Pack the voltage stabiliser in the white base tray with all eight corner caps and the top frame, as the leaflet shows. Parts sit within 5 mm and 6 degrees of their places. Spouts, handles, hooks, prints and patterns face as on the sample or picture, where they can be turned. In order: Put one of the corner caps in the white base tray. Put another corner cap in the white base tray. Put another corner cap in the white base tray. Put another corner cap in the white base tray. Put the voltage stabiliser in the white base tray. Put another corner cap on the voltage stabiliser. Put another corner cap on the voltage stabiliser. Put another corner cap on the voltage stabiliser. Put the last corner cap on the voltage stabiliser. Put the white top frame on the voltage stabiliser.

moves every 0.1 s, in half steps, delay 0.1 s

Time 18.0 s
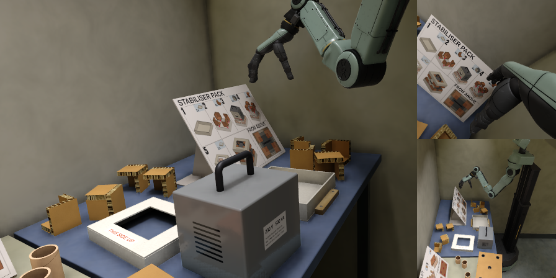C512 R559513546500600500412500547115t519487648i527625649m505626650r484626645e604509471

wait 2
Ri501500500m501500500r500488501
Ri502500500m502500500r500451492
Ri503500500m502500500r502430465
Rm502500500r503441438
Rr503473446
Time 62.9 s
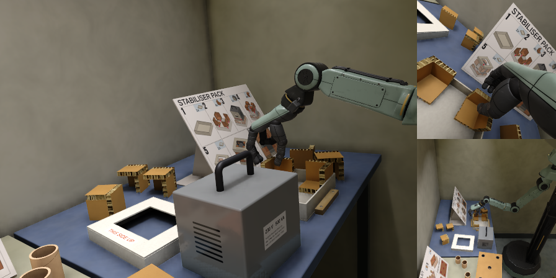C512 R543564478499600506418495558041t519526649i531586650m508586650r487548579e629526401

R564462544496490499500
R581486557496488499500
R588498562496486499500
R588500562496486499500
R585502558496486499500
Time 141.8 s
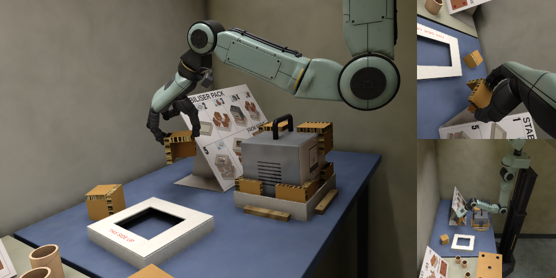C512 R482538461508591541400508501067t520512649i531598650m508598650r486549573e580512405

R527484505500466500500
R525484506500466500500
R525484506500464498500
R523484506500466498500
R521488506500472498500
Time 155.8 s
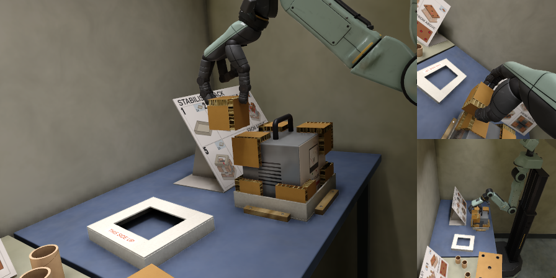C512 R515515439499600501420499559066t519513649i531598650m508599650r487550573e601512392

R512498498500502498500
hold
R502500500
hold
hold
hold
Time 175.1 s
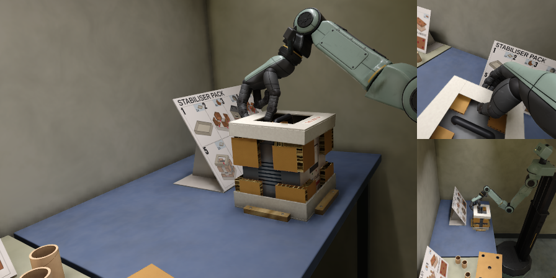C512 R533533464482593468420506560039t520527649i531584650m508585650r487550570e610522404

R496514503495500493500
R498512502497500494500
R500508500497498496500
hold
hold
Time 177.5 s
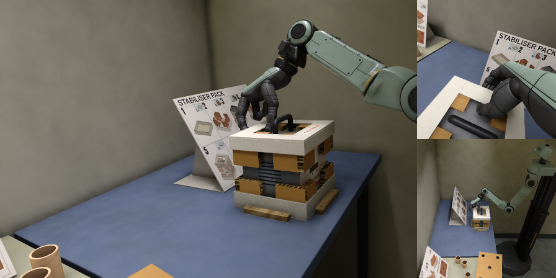C512 R533541464487593464420511559051t520521649i531591650m508591650r487550571e610522404

Rt500489499i499511500m500510500r500499507
Rt500491500i499510500m500510500r500499505
Rt500496500
Rr500500502
hold
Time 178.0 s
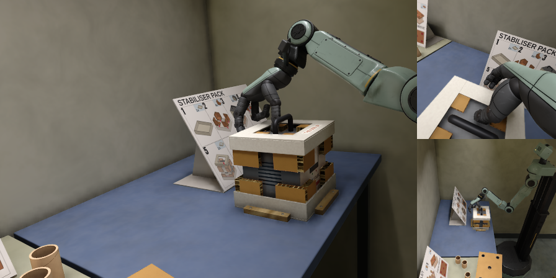C512 R533541464487593464420511559076t519508649i530603650m508604650r487548579e610522404

hold
R500498500
R500490500
R500478498
R492462489
R479448471
R464444453
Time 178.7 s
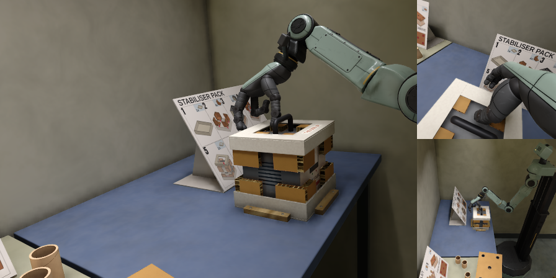C512 R533536463487593465420511559076t519508649i530604650m508604650r487549580e609522405

R453450437
R447456430
R450458432
R455462441
R466472455
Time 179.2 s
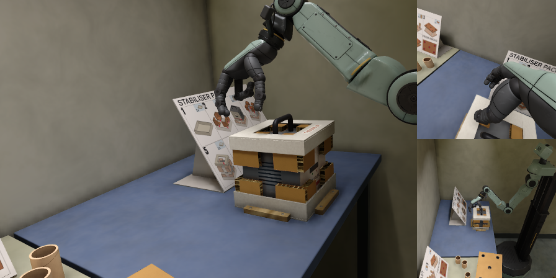C512 R519521444487593465420511559076t519508649i530604650m508604650r487549580e600520403

R477480470
R486488480
R492492487
R495496493
R495498497
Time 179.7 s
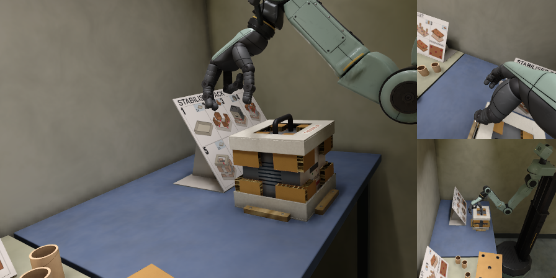C512 R514517438487593465420511559076t519508649i530604650m508604650r487549580e597519402

hold
hold
hold
hold
hold
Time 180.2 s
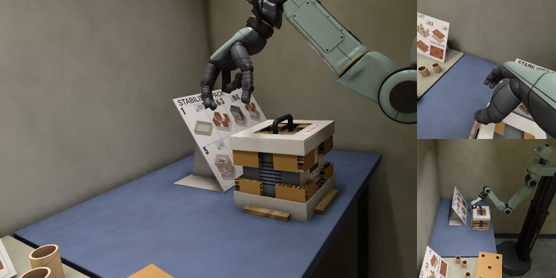C512 R513517437487593465420511559076t519508649i530604650m508604650r487549580e597519402

hold
hold
hold
hold
hold
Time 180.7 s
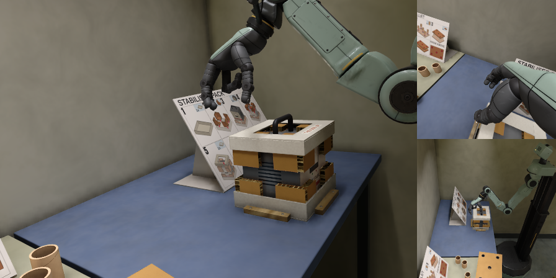C512 R513517437487593465420511559076t519508649i530604650m508604650r487549580e597519402

done
